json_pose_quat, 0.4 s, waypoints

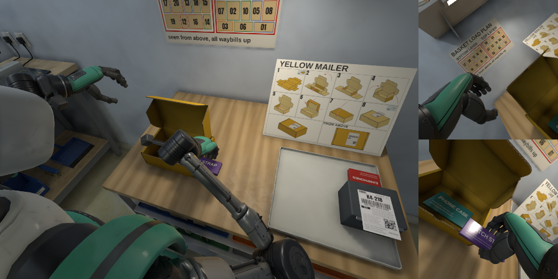R 422 -126 886, -1 0 -100, 100 -1 -1, 41, tips 16 18 124, 21 74 125, 4 74 125, -12 73 122, -28 72 109. L 488 164 1068, 51 -16 -84, -80 28 -54, 44, tips 15 -17 125, 21 -76 125, 4 -77 125, -12 -77 121, -28 -79 109. Base. Camera 102 -326 1392, 61 30 -73, 35 -93 -9
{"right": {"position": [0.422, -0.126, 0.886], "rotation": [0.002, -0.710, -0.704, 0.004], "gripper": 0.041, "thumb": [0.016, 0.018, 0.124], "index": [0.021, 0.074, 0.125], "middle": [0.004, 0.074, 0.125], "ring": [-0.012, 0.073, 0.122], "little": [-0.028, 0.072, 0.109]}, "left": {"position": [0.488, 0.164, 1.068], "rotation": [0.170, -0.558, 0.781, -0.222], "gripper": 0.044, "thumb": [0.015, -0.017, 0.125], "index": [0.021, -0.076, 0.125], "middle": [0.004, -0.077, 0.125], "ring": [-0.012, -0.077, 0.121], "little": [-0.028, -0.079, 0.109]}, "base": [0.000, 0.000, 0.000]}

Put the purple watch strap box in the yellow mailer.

{"right": {"position": [0.443, -0.038, 0.881], "rotation": [0.003, -0.709, -0.705, 0.004], "gripper": 0.026, "thumb": [0.016, 0.035, 0.121], "index": [0.021, 0.065, 0.123], "middle": [0.004, 0.069, 0.124], "ring": [-0.012, 0.070, 0.121], "little": [-0.027, 0.071, 0.109]}, "left": {"rotation": [0.169, -0.558, 0.781, -0.223], "thumb": [0.015, -0.018, 0.124], "index": [0.021, -0.077, 0.125]}}
